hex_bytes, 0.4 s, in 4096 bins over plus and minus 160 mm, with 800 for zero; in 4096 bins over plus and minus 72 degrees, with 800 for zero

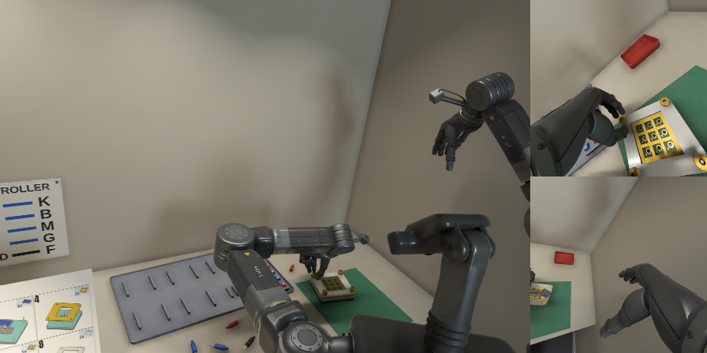R 499 305 945, 0 100 0, 14 0 99, 96, tips 15 -12 123, 21 106 124, 4 106 125, -13 107 122, -28 104 102. L 237 747 1010, 0 100 1, 39 1 -92, 22, tips 15 -28 124, 24 -66 125, 6 -66 125, -10 -40 66, -21 -39 60. Base. Camera 1599, 4 39 92, 99 -10 0

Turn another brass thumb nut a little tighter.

800800800800800800000800800800800800800800800800800800800800800800809802819808800804D388097D17FC8028407F97F9844801800800800800800800800800800
